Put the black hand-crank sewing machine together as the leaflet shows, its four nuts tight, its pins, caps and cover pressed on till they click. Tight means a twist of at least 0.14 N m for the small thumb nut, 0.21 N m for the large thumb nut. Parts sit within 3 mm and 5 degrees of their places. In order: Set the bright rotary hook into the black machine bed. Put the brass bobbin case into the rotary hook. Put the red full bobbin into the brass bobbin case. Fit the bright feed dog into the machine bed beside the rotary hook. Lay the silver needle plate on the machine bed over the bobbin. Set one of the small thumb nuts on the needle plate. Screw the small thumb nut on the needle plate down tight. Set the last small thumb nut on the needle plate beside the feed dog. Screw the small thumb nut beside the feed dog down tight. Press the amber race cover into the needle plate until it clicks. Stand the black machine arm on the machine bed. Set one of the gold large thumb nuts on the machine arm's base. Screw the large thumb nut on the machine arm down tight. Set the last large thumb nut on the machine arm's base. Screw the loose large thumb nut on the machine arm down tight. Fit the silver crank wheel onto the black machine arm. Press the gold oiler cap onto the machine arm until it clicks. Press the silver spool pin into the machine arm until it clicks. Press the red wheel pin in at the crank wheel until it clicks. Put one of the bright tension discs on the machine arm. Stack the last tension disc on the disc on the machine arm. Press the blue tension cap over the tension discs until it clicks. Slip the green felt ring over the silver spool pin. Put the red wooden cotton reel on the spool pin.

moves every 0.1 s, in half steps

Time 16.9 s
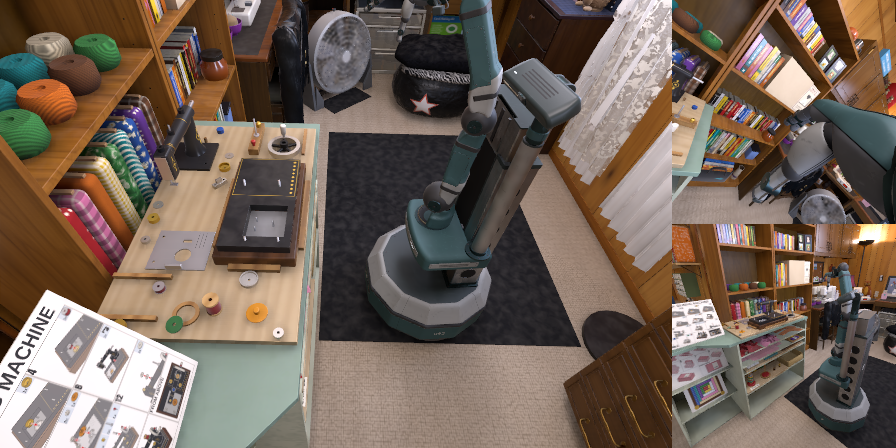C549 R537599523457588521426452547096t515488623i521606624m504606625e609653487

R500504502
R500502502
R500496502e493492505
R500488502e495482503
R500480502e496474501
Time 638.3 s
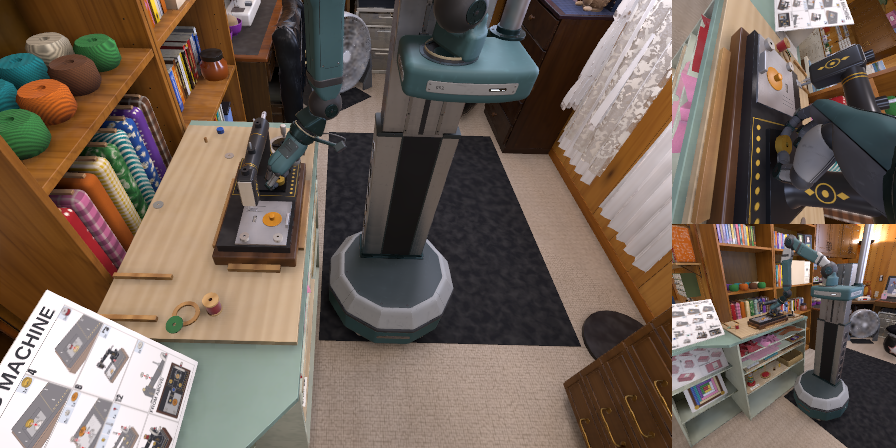C549 R467663431474594523433500426009t513531606i520565610m506545570e505525445

Rt504496500i496499498
Rt503496500i499501498
Rt502495500i500504498
Rt500497500i502504499
Rt494499500i506502500
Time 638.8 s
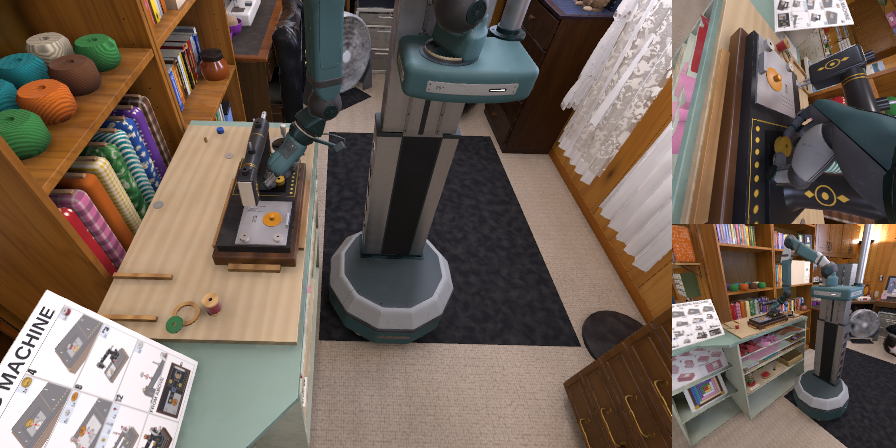C549 R467662430474594523433499426017t516525606i518569608m506545570e505525445

Rt489501500i511498500
Rt486503500i512495500
Rt491504500i508494500
Rt498507500i501492499
Rt505511498i495490497
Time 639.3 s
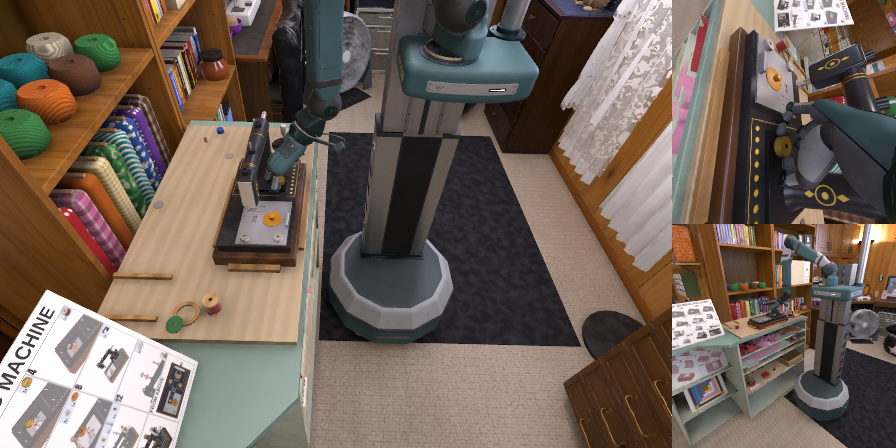C549 R466662430473594523433499426008t503530607i530561608m506545570e505525445

Rt508512497i493489495
Rt509509498i495492497
Rt509507498
Rt509507497i495493496
Rt510507496
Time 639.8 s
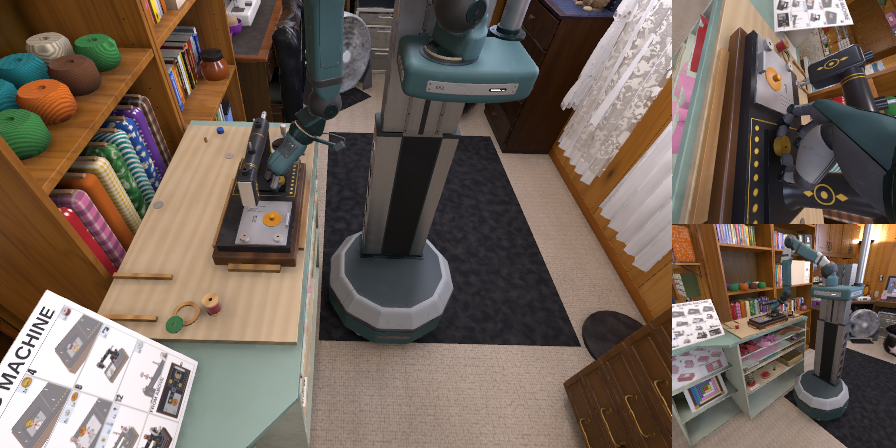C549 R466662430473594523433499426006t506532607i528560608m506545570e505525445

Rt511507496i494493495
Rt511507496i494493495
Rt511507496i494492495
Ri495490495
R498502498t508508496
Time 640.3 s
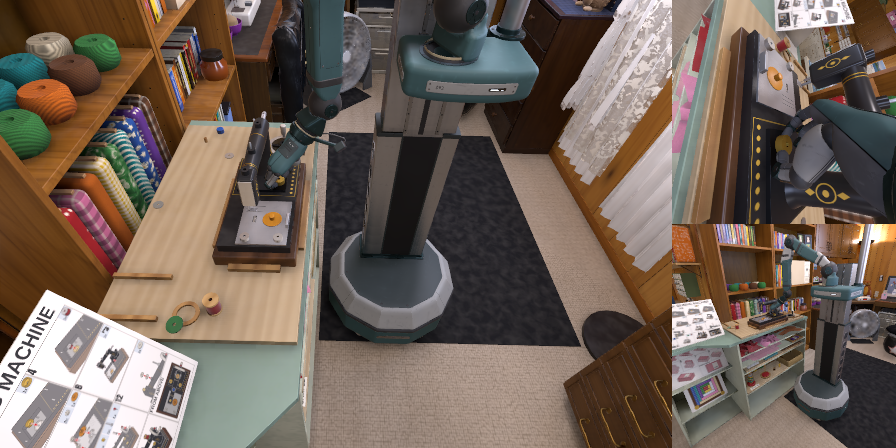C549 R467663431474594523433500426010t514531606i518566610m506545570e505525445

Rt503496500i498500498
Rt503495500i500503498
Rt501495500i501504498
Rt496497500i504503499
Rt490500500i509500500
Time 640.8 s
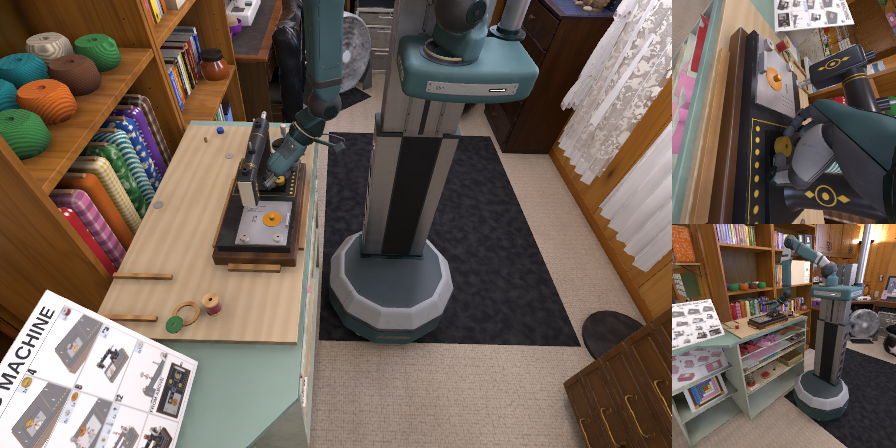C549 R466663430474594523433499426017t514525606i520569608m506545570e505525445

Rt487503500i513496500
Rt488504500i510495500
Rt495506500i504493499
Rt503509499i497491498
Rt508512498i494488496
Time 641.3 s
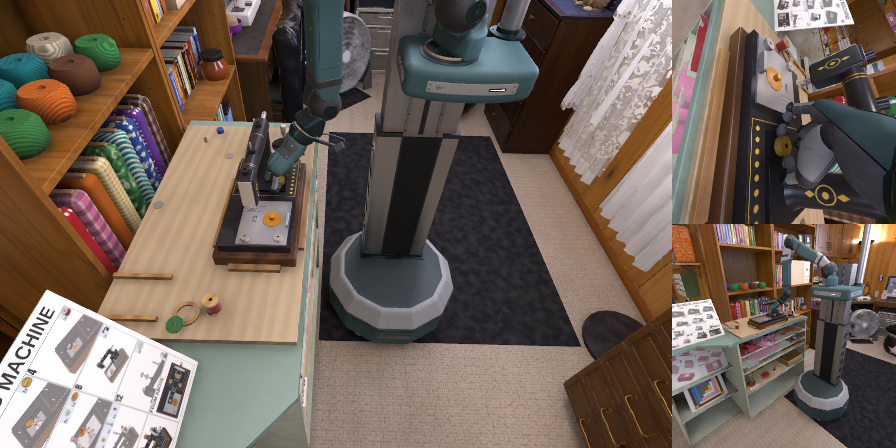C549 R466663430473594523433499426006t503532607i529560607m506545570e505525445

Rt509509498i494491497
Rt509508498
Rt509507497
Rt509507497i495493496
Rt510507496i494493495
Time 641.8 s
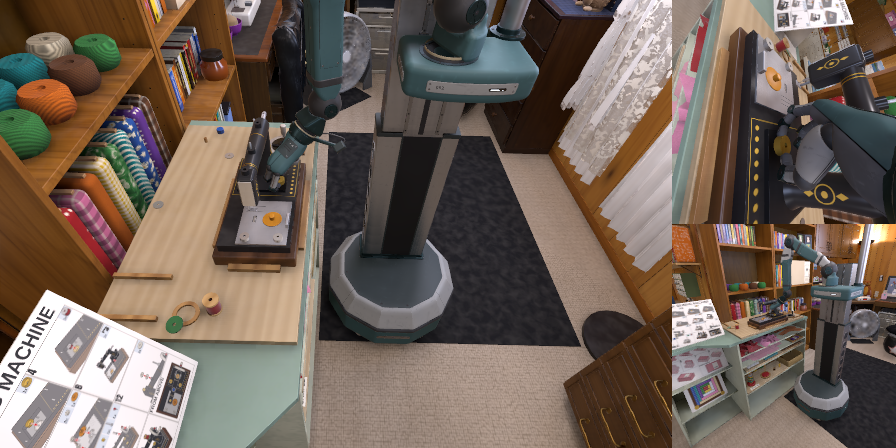C549 R467662430473594523433499426007t507532608i527561609m506545570e505525445

Rt511507495i494493495
Ri494492495
Rt510507496
Ri497490495
Rt504496500i497499498
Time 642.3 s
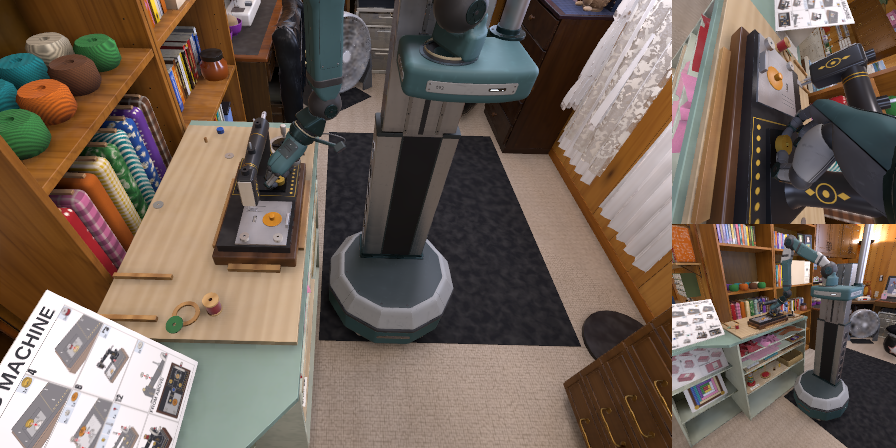C549 R467663431474594523433500426010t514530606i519565610m506545570e505525445

Rt503495500i498502498
Rt502495500i499504498
Rt499497500i503504499
Rt493499500i508501500
Rt488502500i512497500
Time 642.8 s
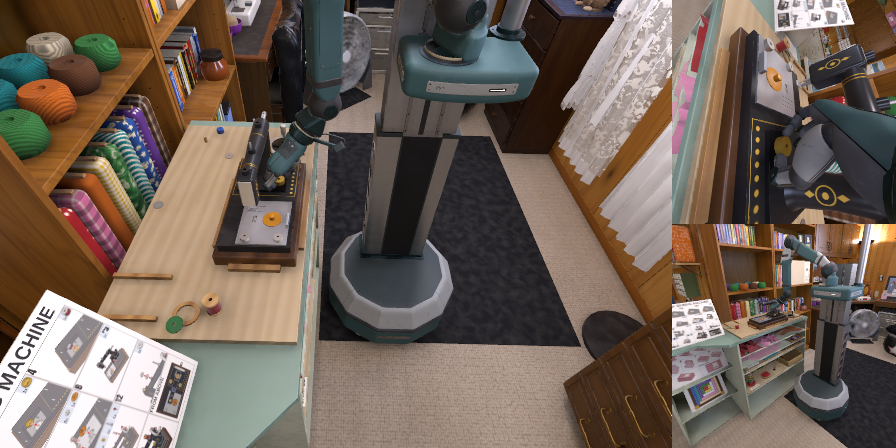C549 R466663430473594523433499426017t512525606i522569608m506545570e505525445

Rt487504500i512495500
Rt492505500i506494500
Rt500508500i500492499
Rt506511498i494489497
Rt508512497i493489496
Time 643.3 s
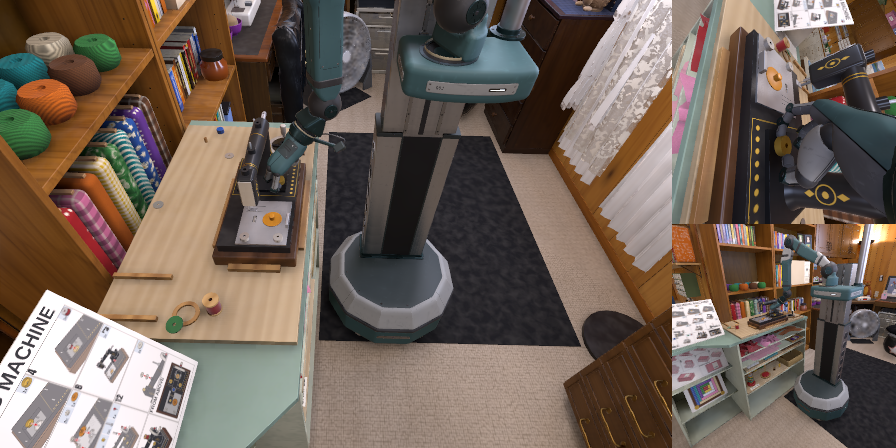C549 R467663430473594523433499426005t504532607i529560608m506545570e505525445

Rt509508498i495492497
Ri495493496
Rt509507497i495493496
Rt509508496i494493495
Rt510507495i494493495
